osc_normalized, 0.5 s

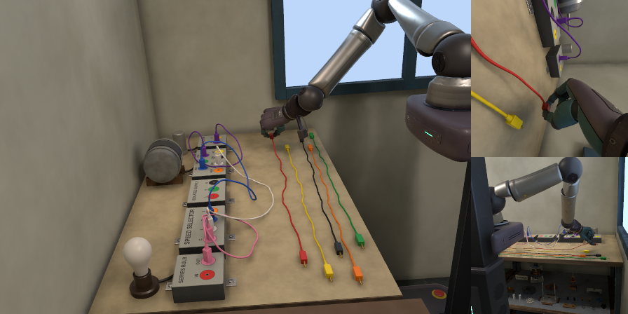R 469 -410 46, -1 -67 -74, 100 -5 4, 1, tips 15 35 123, 17 58 125, 6 44 67, -10 40 59, -21 40 54. Base. Camera 600 985 580, 0 -92 -40, -100 3 -8

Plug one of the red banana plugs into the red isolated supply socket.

[0.199, 0.565, 0.261, 0.490, -0.213, -0.199, 1.00, 0.000, 0.000, 0.000, 0.000, 0.000, 0.000, 0.001, 0.007, -0.021, -0.003, 0.006, -0.007, -0.003, 0.008, -0.014, 0.000, 0.000, 0.000]
